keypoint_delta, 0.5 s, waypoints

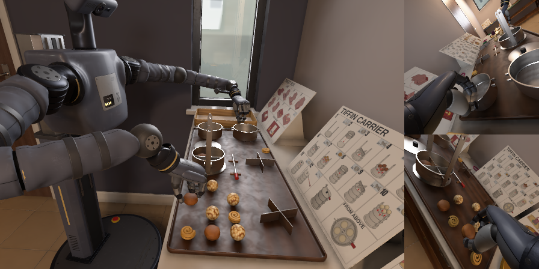R -21 389 484, 3 100 2, 91 -3 40, 21, tips 15 23 124, 15 72 125, 6 44 66, -10 41 59, -22 40 53. L 213 374 1100, 11 93 -36, -28 38 88, 20, tips 15 -29 125, 24 -64 125, 6 -65 125, -10 -40 66, -21 -39 60. Base. Camera 454, 1 39 92, 100 -3 0

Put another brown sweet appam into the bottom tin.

R497418623514499514490500474t501506499i501494499m500500500r500500500l500500500 L500500500502499497500502505t500500500i500499500m500500500r500500500l500500500 B500500500
